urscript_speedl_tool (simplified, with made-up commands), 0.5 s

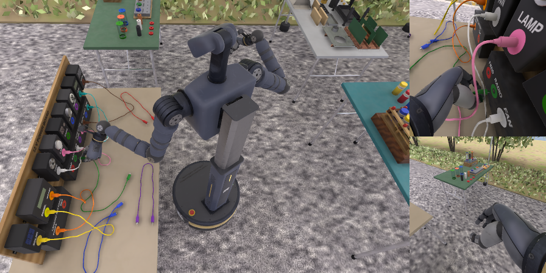R 199 941 1292, -51 85 -15, -28 0 96, 13, tips 15 27 124, 16 67 126, 6 43 74, -10 40 66, -22 39 60. L -595 1204 658, -69 72 1, -19 -20 96, 3, tips 14 -34 124, 16 -60 125, 6 -45 63, -10 -42 57, -21 -41 52. Base. Camera 2057, 5 82 56, 100 -6 0

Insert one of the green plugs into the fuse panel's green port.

right: speedl(in_tool([0.000, 0.000, 0.000, 0.00, 0.00, 0.00]), a=5)
right: rq_move(221)
right: set_thumb([0.000, 0.000, 0.000])
right: set_index([0.000, 0.000, 0.000])
right: set_middle([0.000, 0.000, 0.000])
right: set_ring([0.000, 0.000, 0.000])
right: set_little([0.000, 0.000, 0.000])
left: speedl(in_tool([0.016, 0.005, 0.014, 0.04, -0.03, -0.05]), a=5)
left: rq_move(255)
left: set_thumb([0.000, -0.003, 0.000])
left: set_index([0.001, 0.002, 0.000])
left: set_middle([0.000, 0.000, 0.000])
left: set_ring([0.000, 0.000, 0.000])
left: set_little([0.000, 0.000, 0.000])
set_base([0.000, 0.000, 0.000])
